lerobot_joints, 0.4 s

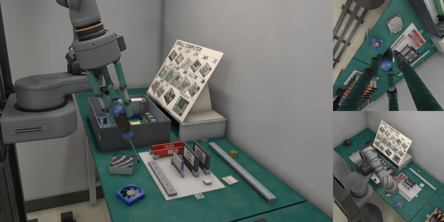R joints -22 120 7 107 -5 82 -122, 250 -237 232, 30 0 -95, 12 99 3, 37. Torso joints 718. Base. Camera 102 -894 491, 37 86 -35, 93 -37 5
{"j1.pos": -21.7, "j2.pos": 120.4, "j3.pos": 6.9, "j4.pos": 107.1, "j5.pos": -5.1, "j6.pos": 82.4, "j7.pos": -122.4, "grip.pos": 29, "t1.pos": 717.9, "forward.pos": 0.0, "left.pos": 0.0, "turn_left.pos": 0.0}

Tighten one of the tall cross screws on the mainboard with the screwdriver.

{"j1.pos": -35.3, "j2.pos": 122.6, "j3.pos": -9.9, "j4.pos": 113.9, "j5.pos": -16.3, "j6.pos": 91.0, "j7.pos": -144.8, "grip.pos": 0, "t1.pos": 717.8, "forward.pos": 0.0, "left.pos": -0.1, "turn_left.pos": 0.0}
